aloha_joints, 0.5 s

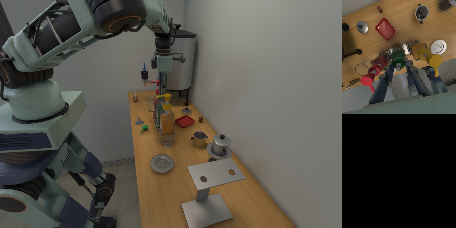R joints 32 64 87 110 -67 78 -109, 441 189 204, 0 1 -100, 8 -100 -1, 34. Torso joints 410. Base. Camera 380 -491 510, 13 85 -52, 99 -13 4
[0.552, 1.123, 1.519, 1.927, -1.162, 1.366, -1.898, 0.25, 0.410, 0.000, 0.000, 0.000]

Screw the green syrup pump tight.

[0.532, 0.966, 1.393, 1.924, -1.028, 1.223, -0.862, 0.19, 0.409, 0.000, 0.000, 0.000]
